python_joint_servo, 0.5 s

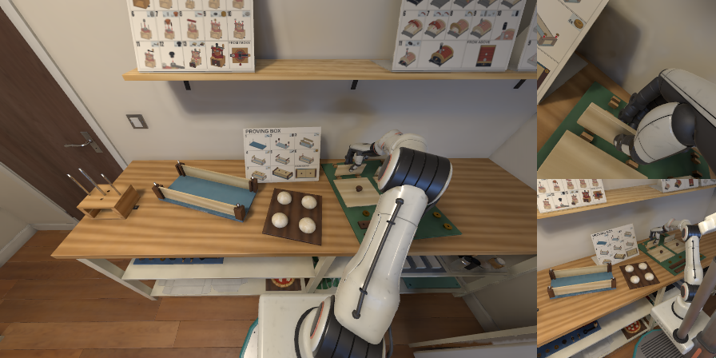R joints 30 43 72 28 45 -75, 774 -293 979, 6 1 -100, 99 12 6, 3, tips 21 54 176, 33 78 178, 9 78 178, -14 58 81, -31 59 74. Torso joints 544. Base. Head 0 44. Camera 25 154 1615, 72 0 -70, 0 -100 0
arm.servo_j([0.531, 0.744, 1.258, 0.495, 0.779, -1.308])
arm.gripper.move(0.003)
arm.move_thumb(0.021, 0.054, 0.176)
arm.move_index(0.033, 0.078, 0.178)
arm.move_middle(0.009, 0.078, 0.178)
arm.move_ring(-0.014, 0.058, 0.081)
arm.move_little(-0.031, 0.059, 0.074)
torso.move(0.544)
base.move(0.000, 0.000, 0.000)
head.move(0.001, 0.767)

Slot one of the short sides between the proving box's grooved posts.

arm.servo_j([0.458, 0.518, 1.584, 0.755, 0.880, -1.732])
arm.gripper.move(0.000)
arm.move_thumb(0.023, 0.071, 0.171)
arm.move_index(0.032, 0.070, 0.175)
arm.move_middle(0.008, 0.070, 0.174)
arm.move_ring(-0.014, 0.060, 0.079)
arm.move_little(-0.030, 0.059, 0.072)
